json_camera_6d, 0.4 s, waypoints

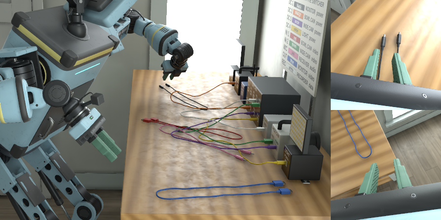R -134 112 1265, 67 73 13, -18 32 -93, 30. L 13 -154 2299, -30 46 84, 92 -10 39, 26. Base. Camera 679, 4 -94 -33
{"right": {"position": [-0.134, 0.112, 1.265], "rotation": [0.724, -0.599, -0.343, -0.175, 0.321, -0.931], "gripper": 0.030}, "left": {"position": [0.013, -0.154, 2.299], "rotation": [-0.264, -0.884, 0.387, 0.915, -0.103, 0.389], "gripper": 0.026}, "base": [0.000, 0.000, 0.000]}

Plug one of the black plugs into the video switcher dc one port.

{"right": {"position": [-0.134, 0.112, 1.265], "rotation": [0.724, -0.599, -0.343, -0.175, 0.321, -0.931], "gripper": 0.030}, "left": {"position": [-0.019, -0.114, 2.362], "rotation": [-0.284, -0.882, 0.377, 0.902, -0.112, 0.418], "gripper": 0.026}, "base": [0.000, 0.000, 0.000]}
